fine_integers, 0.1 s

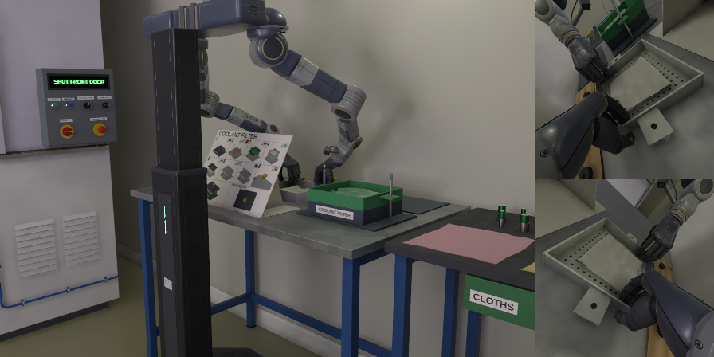R 497 -72 890, 0 0 -100, -1 100 0, 21, tips 15 29 125, 21 66 125, 4 65 125, -13 65 122, -28 67 109. L 492 142 889, 0 0 -100, -2 100 0, 22, tips 15 -28 124, 21 -65 125, 4 -65 126, -12 -66 122, -28 -67 109. Base. Camera -937 -1345 1270, 66 74 -17, 75 -67 -1
49663,-7185,89003,208,-31382,-14,2104,1509,2947,12465,2111,6597,12526,425,6506,12515,-1298,6489,12192,-2767,6748,10933,49157,14161,88870,262,-31388,38,2248,1512,-2789,12421,2114,-6536,12541,420,-6539,12557,-1245,-6563,12169,-2796,-6743,10905,0,0,0

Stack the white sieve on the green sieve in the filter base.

49681,-7211,89024,210,-31380,-14,1363,1509,3447,12465,2111,6097,12526,425,6006,12515,-1298,5889,12192,-2767,6248,10933,49160,14156,88865,262,-31388,38,1539,1512,-3189,12421,2114,-6036,12541,420,-5939,12557,-1245,-6063,12169,-2796,-6243,10905,-1,5,-2
